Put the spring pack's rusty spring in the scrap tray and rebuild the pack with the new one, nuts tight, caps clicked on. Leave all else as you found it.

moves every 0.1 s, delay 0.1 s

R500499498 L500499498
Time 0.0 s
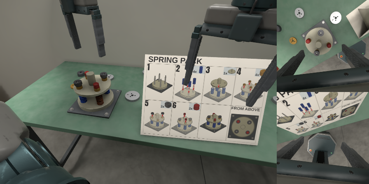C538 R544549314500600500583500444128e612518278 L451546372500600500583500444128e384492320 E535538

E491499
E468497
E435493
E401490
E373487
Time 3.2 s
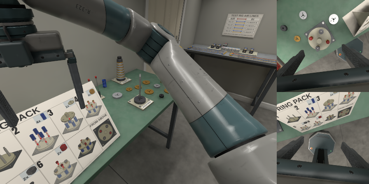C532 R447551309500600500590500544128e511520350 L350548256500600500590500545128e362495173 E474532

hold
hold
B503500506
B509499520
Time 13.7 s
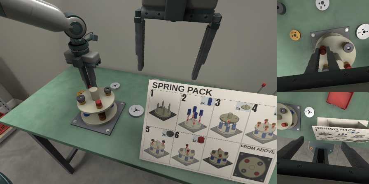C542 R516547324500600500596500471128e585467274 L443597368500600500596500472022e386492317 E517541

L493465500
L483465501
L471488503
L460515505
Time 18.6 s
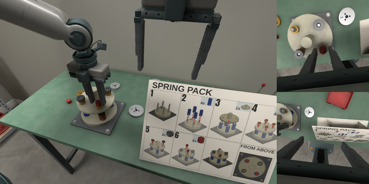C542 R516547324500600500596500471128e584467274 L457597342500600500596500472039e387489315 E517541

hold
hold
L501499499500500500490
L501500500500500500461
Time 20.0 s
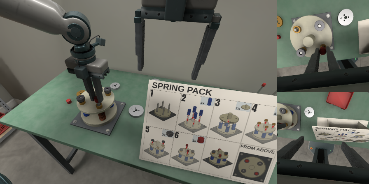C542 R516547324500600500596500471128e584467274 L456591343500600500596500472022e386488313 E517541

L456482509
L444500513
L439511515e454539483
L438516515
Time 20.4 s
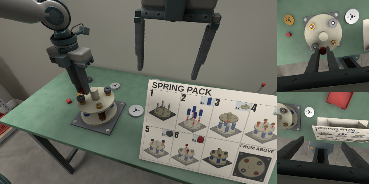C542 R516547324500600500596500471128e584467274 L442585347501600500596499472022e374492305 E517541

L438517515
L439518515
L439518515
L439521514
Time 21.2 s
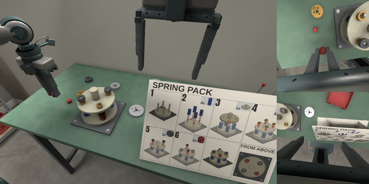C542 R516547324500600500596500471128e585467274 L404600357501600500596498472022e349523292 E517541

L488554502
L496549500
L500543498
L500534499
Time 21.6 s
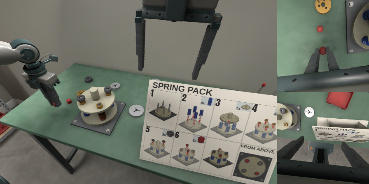C542 R517547324500600500596500471128e585467274 L399619358500600499596500472022e347533293 E517541

L500527499
L500518499
L500512499
hold
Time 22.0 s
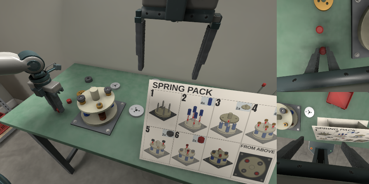C542 R517547324500600500596500471128e585467274 L399627358500600500596500472022e348535295 E517541

L501502498
hold
hold
L500500498500500500514
hold
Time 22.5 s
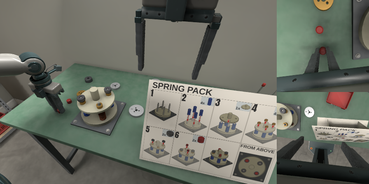C542 R516547324500600500596500471128e585467274 L399628358500600500596500472022e348535295 E517541

hold
hold
L501493498
L501483499
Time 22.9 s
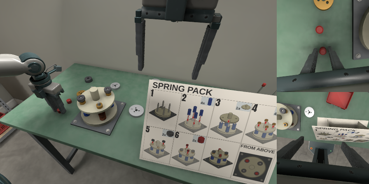C542 R517547324500600500596500471128e585467274 L399628358500600500596500472036e347535295 E517541

L501468499
L502454499
L505446497500502500500
L512444495500504500500e504477498
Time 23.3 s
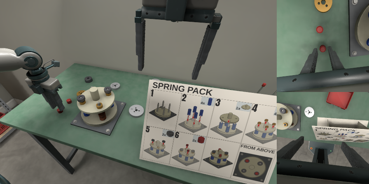C542 R517547324500600500596500471128e585467274 L399620358500600500596500472036e347534293 E517541

L519449493500509500503e509471503
L525458492500515500500e512469507
L528468491500520501500e514469509
L531475491500522500500
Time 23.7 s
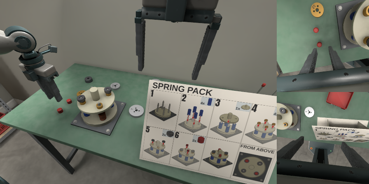C542 R517547324500600500596500471128e585467274 L404603357500600501593500464039e349526293 E517541

L533478491500523500500
L535479491499523500500
L535480491500523500504
L535480490500523500500
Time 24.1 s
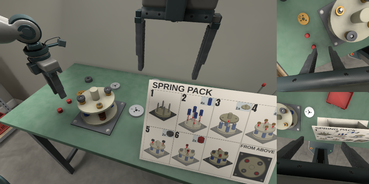C542 R516547324500600500596500471128e585467274 L415595354499600500581501441039e354516296 E517541

L535481490500523499500
L535481490500523499500
L535485490499522499500
L536491490500520499500
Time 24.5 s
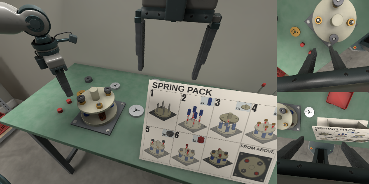C542 R516547324500600500596500471128e585467274 L426589351499600500562501422043e360507300 E517541

L531503492500515500503
L523518493
L513527495
L506528497500501499500
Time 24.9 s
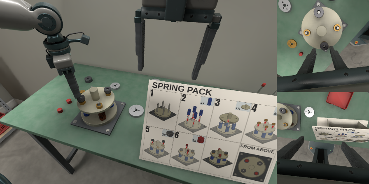C542 R516547324500600500596500471128e584467274 L436589349499600500546501411046e367501305 E517541

L502521498500512499500
L501512499500534499500e494517507
L501504499500554499500e493518506
L501500499500566500500e493518505
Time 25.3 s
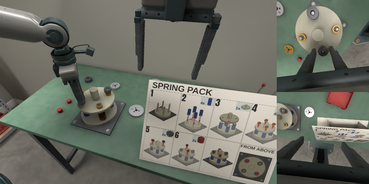C542 R516547324500600500596500471128e585467274 L438598349500600500527500404046e367506309 E517541

L500499499500570500500
L500499499501571500500
L500499499500571500500
L501499498500571500500
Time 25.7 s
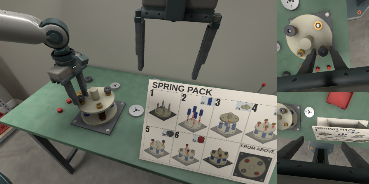C542 R516547324500600500596500471128e585467274 L438598349500600500450500413046e365511309 E517541

L501498499500571500500e497512505
L501498499500570500500
L500499499500570500500
L500499499500571500500
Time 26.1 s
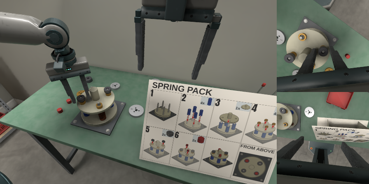C542 R516547324500600500596500471128e585467274 L438598349500600500406500467046e364514310 E517541

L501499498500559500500
L501499499501537500500
L501499498
L500499499500505500500
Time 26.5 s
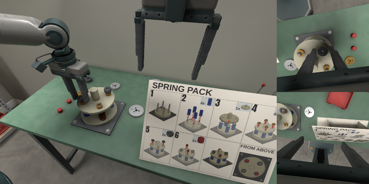C542 R516547324500600500596500471128e585467274 L438598349500600500407500537046e363516311 E517541

hold
hold
hold
L501499498500499500460
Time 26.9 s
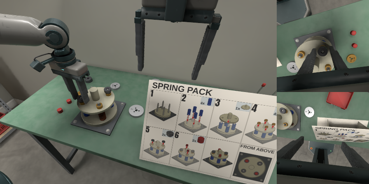C542 R516547324500600500596500471128e585467274 L437598349500600500408500539046e363516311 E517541

L501499498500499500460
L501499498500500500466
hold
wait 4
L501499498500477500500e500502501
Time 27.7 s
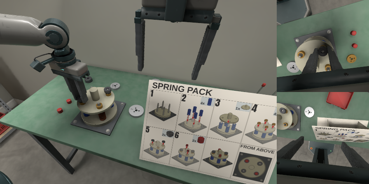C542 R516547324500600500596500471128e585467274 L438598349500600500408500539031e363516311 E517541

L501499498500455500500
L501499498500436500500
L501499498500430500500
L501499498500429500500e503491499
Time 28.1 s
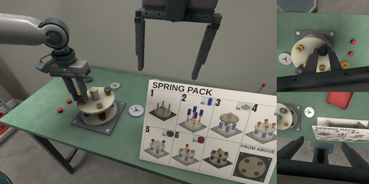C542 R516547324500600500596500471128e585467274 L438598349500600500400500491031e364514310 E517541

L501499498500428500500
L501499498500428500500
L501499498500428500500
L501499498500429500500e506488498
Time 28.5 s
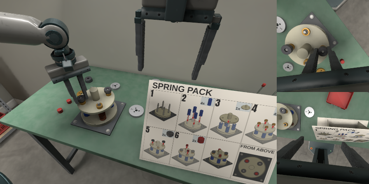C542 R516547324500600500596500471128e585467274 L438598349500600500439500421031e365511309 E517541

L502499498500429500500
L502499498500429500500
L502499499500428500500e508486499
L502499499500429500500
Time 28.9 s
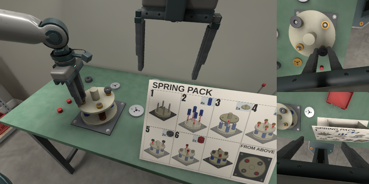C542 R516547324500600500596500471128e585467274 L438598349500600500515500401031e367506308 E517541

L502499499500429500500
L501499499500429500500
L501499499500428500500
L501499499500428500500e512481498
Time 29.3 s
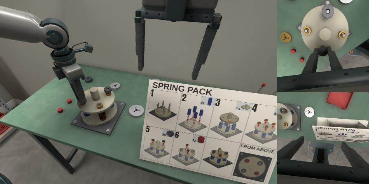C542 R516547324500600500596500471128e585467274 L438597349500600500582500443031e370500307 E517541

L501499499500429500500
L501499499500429500500
L501499499500429500500
L501499499500429500500
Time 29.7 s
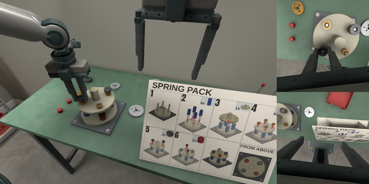C542 R516547324500600500596500471128e585467275 L438598349500600500599500511031e373495306 E517541

L501499499500429500500
L501499499500429500500
L501499499500432500500
L501499499500451500500
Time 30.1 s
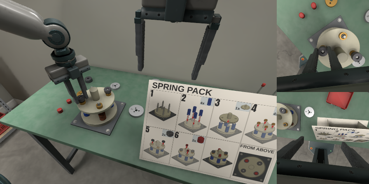C542 R516547324500600500596500471128e585467275 L438598349500600500560500580031e380486304 E517541

L500499499500473500500
hold
hold
hold
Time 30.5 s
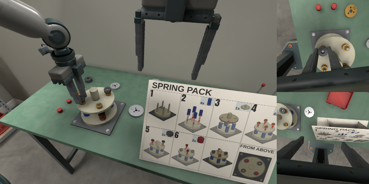C542 R516547324500600500596500471128e584467274 L438598349500600500521500598031e385481303 E517541

hold
L501499499500500500514
L501499499500500500509
hold
hold
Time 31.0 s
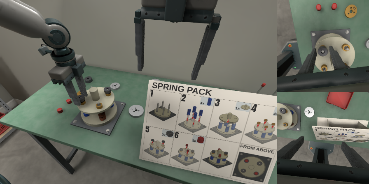C542 R516547324500600500596500471128e584467274 L438598349500600500520500598040e385481303 E517541

L501499498500512500500e486516504
L501499498500532500500e475528507
L500499499500552500500
L499499499500564500500
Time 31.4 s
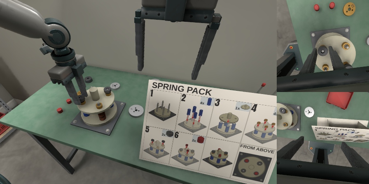C542 R516547324500600500596500471128e584467274 L438597348500600500532500595040e381484304 E517541

L500499499500569500500
L501499499500571500500
L501499499500571500500
L501499499500571500500
